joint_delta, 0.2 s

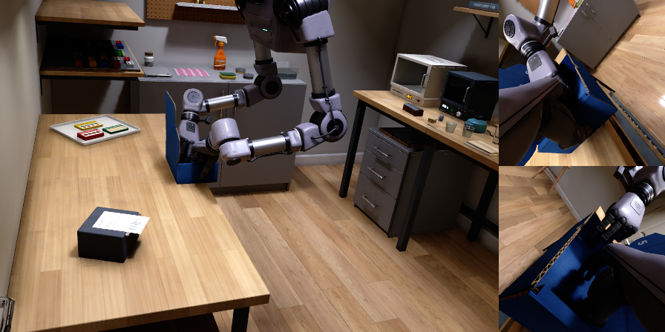R joints -21 -7 99 -142 67 69, 300 -29 839, 33 4 -94, 0 100 4, 56, tips 15 11 124, 24 83 125, 5 82 126, -11 40 65, -27 38 59. L joints -22 11 103 -127 71 74, 274 115 854, 25 -7 -96, 5 100 -6, 11, tips 15 -36 123, 22 -62 125, 5 -62 124, -12 -44 56, -28 -40 52. Torso joints 660. Base. Camera 652 1407 1485, -36 -84 -40, -93 34 11

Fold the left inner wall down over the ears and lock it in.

R506504472511489481498t500502500i500499500m500500500r500500499l500500500 L504523468592495460489t503475489i499513496m500511495r500501500l500499499 T499 B500500500
